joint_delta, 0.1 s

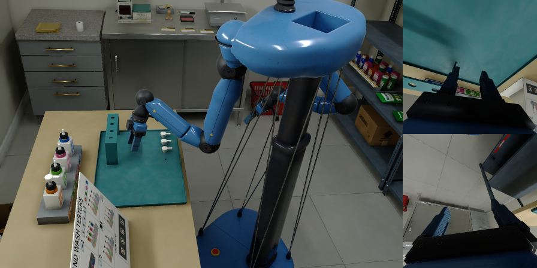R joints -5 -60 143 -3 -52 6, 211 -215 78, 52 0 -85, 0 100 0, 94. L joints 28 3 122 -13 -114 30, 391 432 134, 7 26 -96, -91 42 5, 48. Torso joints 743. Base. Camera -662 1274 1160, 51 -63 -58, -74 -66 7

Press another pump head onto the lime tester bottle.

R499500500500501501500 L410443540490504565500
